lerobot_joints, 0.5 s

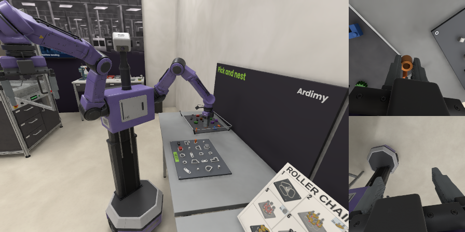R joints 157 -14 -72 77 78 -136 -11, 350 -471 1369, 0 0 -100, 0 -100 0, 94. L joints 144 1 -40 115 46 -47 -42, 388 471 971, 0 1 -100, 12 -99 0, 23. Torso joints 778. Base. Camera 996 -501 1515, -65 65 -39, 70 71 1
{"right_j1.pos": 157.3, "right_j2.pos": -14.2, "right_j3.pos": -71.7, "right_j4.pos": 77.1, "right_j5.pos": 78.2, "right_j6.pos": -136.0, "right_j7.pos": -10.6, "right_grip.pos": 100, "left_j1.pos": 144.4, "left_j2.pos": 0.7, "left_j3.pos": -39.7, "left_j4.pos": 114.9, "left_j5.pos": 46.1, "left_j6.pos": -47.3, "left_j7.pos": -41.8, "left_grip.pos": 24, "t1.pos": 777.7, "forward.pos": 0.0, "left.pos": 0.0, "turn_left.pos": 0.0}

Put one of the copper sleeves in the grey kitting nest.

{"right_j1.pos": 157.4, "right_j2.pos": -14.2, "right_j3.pos": -71.6, "right_j4.pos": 77.1, "right_j5.pos": 78.2, "right_j6.pos": -136.1, "right_j7.pos": -10.5, "right_grip.pos": 100, "left_j1.pos": 150.8, "left_j2.pos": -14.8, "left_j3.pos": -17.8, "left_j4.pos": 122.4, "left_j5.pos": 47.4, "left_j6.pos": -44.5, "left_j7.pos": -22.3, "left_grip.pos": 0, "t1.pos": 777.6, "forward.pos": 0.0, "left.pos": 0.0, "turn_left.pos": 0.0}
